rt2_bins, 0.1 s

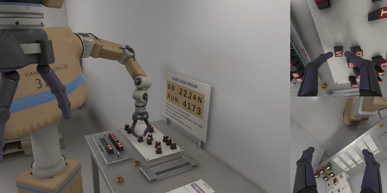R 338 -371 481, 0 0 -100, 0 100 0, 126, tips 0 -74 146, 0 74 147. L 247 455 44, 0 0 -100, 83 57 0, 30, tips 0 24 146, 0 -23 147. Base. Camera 580 -618 630, -26 92 -30, 96 28 0

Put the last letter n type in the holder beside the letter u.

0 128 128 128 128 128 128 0 128 128 128 128 128 128 128 128 126 128 128 128 194 128 128 128 128 128 128 128 128 128
